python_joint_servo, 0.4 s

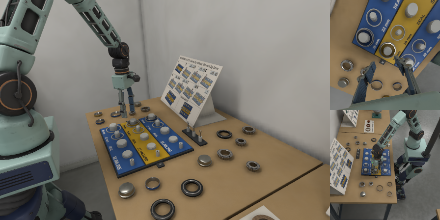R joints -38 30 -3 112 2 38 80, 397 268 63, 1 0 -100, -71 -70 -1, 67. Torso joints 392. Base. Camera 188 -591 435, 39 83 -40, 89 -45 -6
arm.servo_j([-0.670, 0.525, -0.044, 1.953, 0.029, 0.658, 1.404])
arm.gripper.move(0.067)
torso.move(0.392)
base.move(0.000, 0.000, 0.000)

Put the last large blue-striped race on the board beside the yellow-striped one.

arm.servo_j([-0.842, 0.608, -0.039, 1.781, 0.026, 0.748, 1.585])
arm.gripper.move(0.072)
